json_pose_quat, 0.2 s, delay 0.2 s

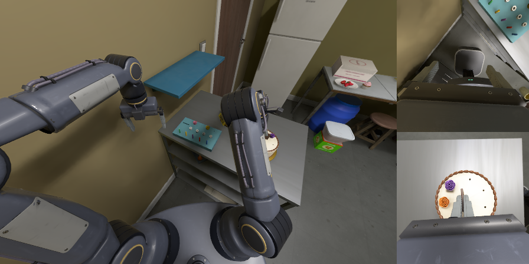R 459 -441 129, -29 -43 -86, -83 55 0, 3. L 424 137 309, 0 0 -100, 0 -100 0, 110. Base. Camera 50 -11 695, 63 -9 -77, -13 -99 0
{"right": {"position": [0.459, -0.441, 0.129], "rotation": [0.236, 0.456, -0.849, 0.126], "gripper": 0.003}, "left": {"position": [0.424, 0.137, 0.309], "rotation": [0.000, -1.000, 0.000, 0.001], "gripper": 0.110}, "base": [0.000, 0.000, 0.000]}

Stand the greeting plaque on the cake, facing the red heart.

{"right": {"position": [0.459, -0.441, 0.114], "rotation": [0.235, 0.456, -0.849, 0.126], "gripper": 0.000}, "left": {"rotation": [0.000, -1.000, 0.000, 0.000]}, "base": [0.000, 0.000, 0.001]}
